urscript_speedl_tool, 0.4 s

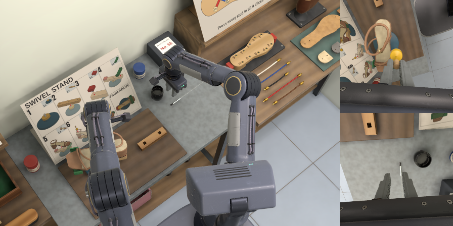R 73 1639 990, 0 100 -1, -64 0 77, 23. L -163 1504 693, 0 100 0, 23 0 -97, 13. Base. Camera 2590, 4 88 48, 100 -4 0

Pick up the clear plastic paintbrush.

speedl(in_tool([-0.168, 0.025, 0.089, -0.01, 0.00, 0.00]), a=5) # right
rq_move(202) # right
speedl(in_tool([0.080, -0.120, 0.006, 0.00, 0.00, 0.00]), a=5) # left
rq_move(254) # left
set_base([0.000, 0.000, 0.000])
